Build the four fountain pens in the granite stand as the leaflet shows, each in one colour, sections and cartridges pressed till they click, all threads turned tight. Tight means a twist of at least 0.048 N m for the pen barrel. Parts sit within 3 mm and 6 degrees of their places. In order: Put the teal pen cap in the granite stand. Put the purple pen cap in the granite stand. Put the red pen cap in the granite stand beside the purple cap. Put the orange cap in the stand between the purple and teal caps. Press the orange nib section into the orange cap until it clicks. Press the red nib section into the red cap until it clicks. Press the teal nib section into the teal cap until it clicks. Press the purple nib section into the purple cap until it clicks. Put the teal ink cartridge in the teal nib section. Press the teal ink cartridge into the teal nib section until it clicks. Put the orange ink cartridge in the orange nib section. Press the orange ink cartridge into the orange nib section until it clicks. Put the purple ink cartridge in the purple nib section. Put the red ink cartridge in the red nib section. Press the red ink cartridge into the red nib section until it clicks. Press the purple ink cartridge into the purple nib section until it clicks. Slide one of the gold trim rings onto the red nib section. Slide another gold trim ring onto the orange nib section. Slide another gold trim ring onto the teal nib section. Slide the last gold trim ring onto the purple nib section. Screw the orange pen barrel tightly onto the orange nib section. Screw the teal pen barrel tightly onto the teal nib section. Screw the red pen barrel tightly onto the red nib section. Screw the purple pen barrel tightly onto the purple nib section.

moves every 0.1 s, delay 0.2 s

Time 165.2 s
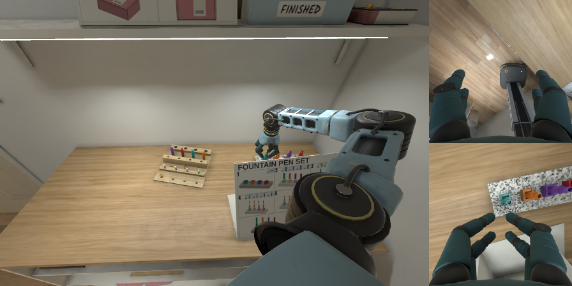C542 R556641386506600508599495485017t519484631i519516631m481516631r481484631e588559320 L381576269500600500570500571112t519566631i519434631m481434631r481566631e391535194 E454541

R430507487498502502500
R430507487498501502500
R429506487498501502500
R429506487498501503500
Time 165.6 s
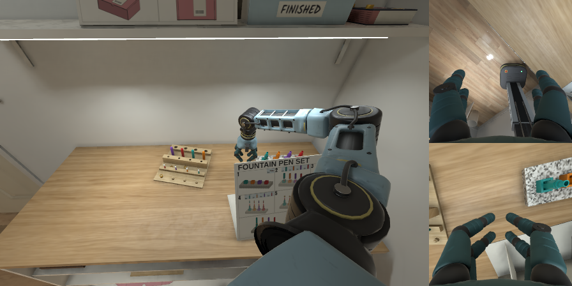C542 R531644382505600506599496483017t519484631i519516631m481516631r481483631e578561329 L381576269500600500570500571112t519566631i519434631m481434631r481566631e391535194 E454541

R430506487498501503500e452505523
R430506487498501502500e450506519
R431506487498501502500e446506517
R435510487498501502500
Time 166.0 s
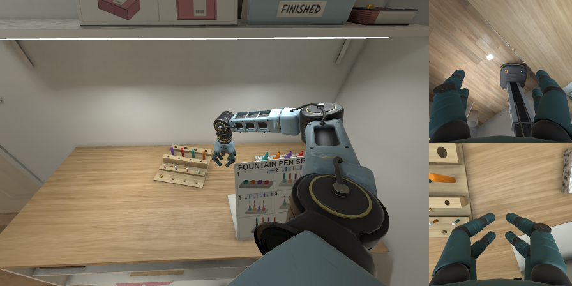C542 R507647378502600503598498482017t518484631i519517631m481516631r481483631e562563337 L382576269500600500570500571112t519566631i519434631m481434631r481566631e391534194 E454541

R443515489499501502500
R461521492
R479524495500501501500
R493518497
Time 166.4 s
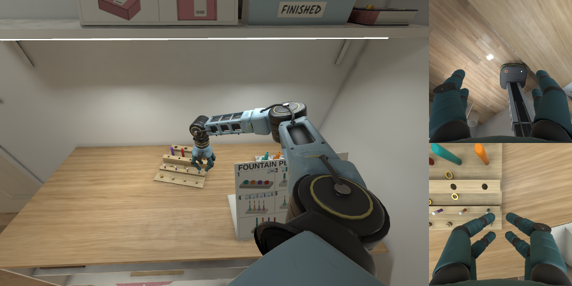C542 R485651374501600500598499481017t519484631i519516631m481516631r481483631e546567340 L382577269500600500570500571112t519566631i519434631m481434631r481566631e392535194 E454541

R499509499500500501500
hold
hold
hold
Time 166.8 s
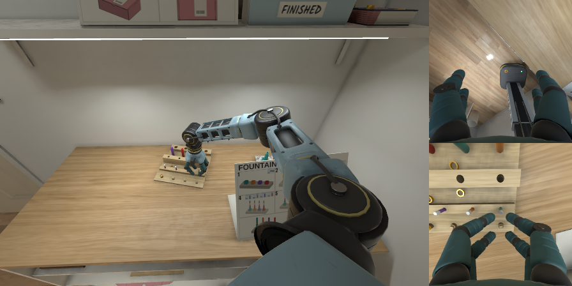C542 R481657374500600500598500481017t519484631i519517631m481516631r481483631e543570340 L382577269500600500570500571112t519566631i519434631m481434631r481566631e392535194 E454541

hold
R501505499
R501510499
R501513499
R501513499
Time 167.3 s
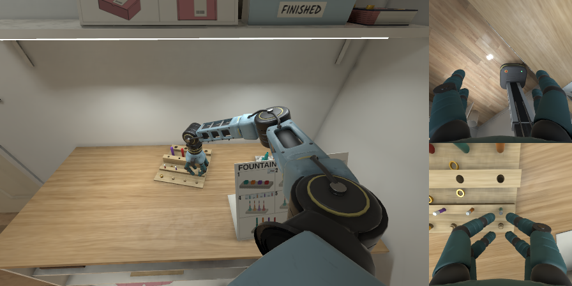C542 R481658374500600500598500481017t519484631i519517631m481516631r481483631e542570340 L382577269500600500570500571112t519566631i519434631m481434631r481566631e392535194 E454541

R501509499
hold
hold
Rt500505500i500495500m500495500r500505500
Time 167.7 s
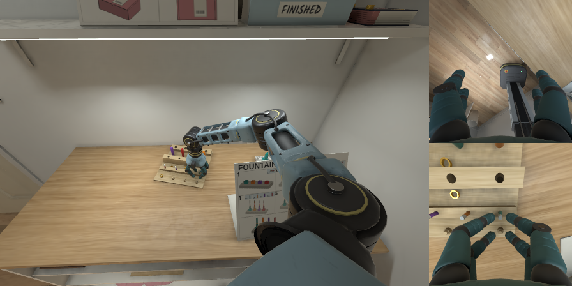C542 R482662374500600500598500481017t519484631i519517631m481516631r481483631e541572339 L382577269500600500570500571112t519566631i519434631m481434631r481566631e392535194 E454541

hold
Rt500505500i500495500m500495500
Rt500506500i500495500m500494500r500505500
Rt500505500i500495500m500495500r500505500
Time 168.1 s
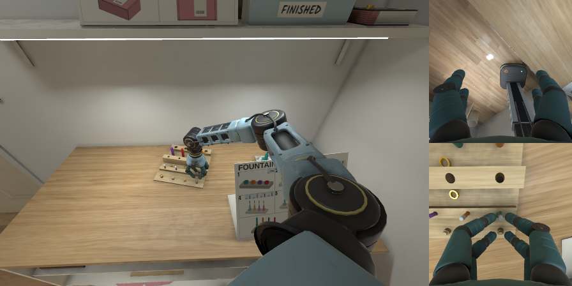C542 R482662374500600500598500481009t518488631i519513631m481513631r481487631e541572340 L382577269500600500570500571112t519566631i519434631m481434631r481566631e392535194 E454541

Rt500506500i500495500m500495500
Rt500500499i500500499m500495500r500505500
R500500499t500502499i500497499m500498500r500503500
Rt500507496i500489495m500492496r500507496
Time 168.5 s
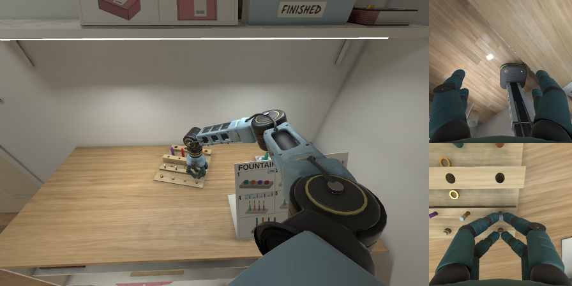C542 R482662374500600500598500481004t518491632i519511632m481507631r481492631e541572340 L382577269500600500570500571112t519566631i519434631m481434631r481566631e392535194 E454541

Rt500513495i500481492m500485492r500514492
Rt500516493i500477488m500480488r500519489
hold
Rt500514493
